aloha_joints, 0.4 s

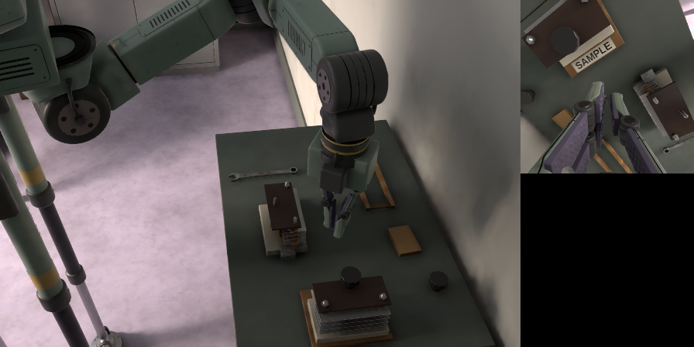R joints -10 111 82 103 68 93 -139, 560 -341 920, 1 -1 -100, -68 73 -1, 7. Torso joints 582. Base. Camera 259 -808 1528, 26 68 -69, 93 -36 -1
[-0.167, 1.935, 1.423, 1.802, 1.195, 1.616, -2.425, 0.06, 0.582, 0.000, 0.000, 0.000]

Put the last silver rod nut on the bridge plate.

[-0.375, 1.924, 1.385, 2.071, 1.179, 1.561, -2.830, 0.05, 0.582, 0.000, 0.000, 0.000]
